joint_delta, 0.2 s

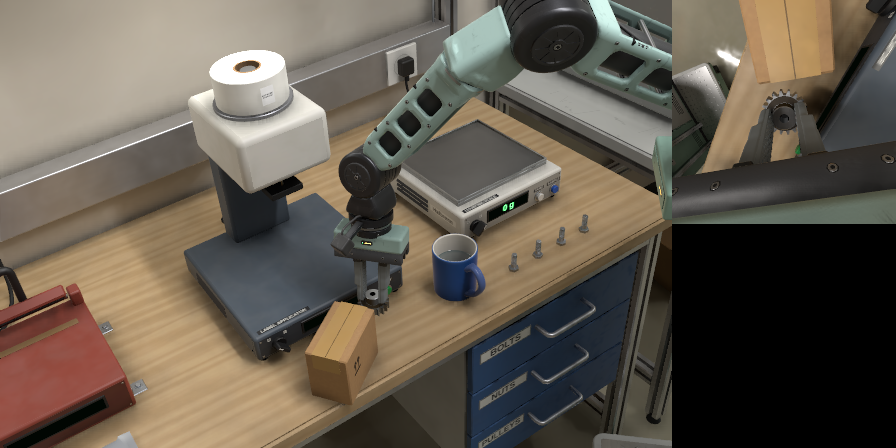R joints -32 52 -24 95 46 41 77, 750 61 97, 2 17 -98, 99 -12 0, 25. Torso joints 731. Camera 526 963 950, 23 -76 -60, -97 -21 -10

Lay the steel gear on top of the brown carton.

R490459485484450557491475
